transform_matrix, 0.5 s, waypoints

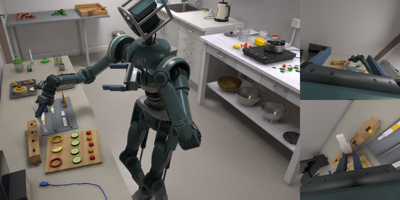R 574 -291 964, 56 -2 -83, -63 -66 -41, 17. L 387 197 1331, 67 -74 -7, -68 -66 32, 110. Base. Camera 870 1055 1804, -54 -67 -51, -78 63 0
right matrix: 0.543 -0.630 0.556 0.574 -0.750 -0.661 -0.016 -0.291 0.377 -0.408 -0.831 0.964; gripper: 0.017
left matrix: 0.281 -0.685 0.672 0.387 0.166 -0.655 -0.737 0.197 0.945 0.319 -0.070 1.331; gripper: 0.110
base: 0.000 0.000 0.000

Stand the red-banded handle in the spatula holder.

right matrix: 0.781 -0.284 0.556 0.624 -0.244 -0.959 -0.147 -0.224 0.574 -0.021 -0.818 0.980; gripper: 0.000
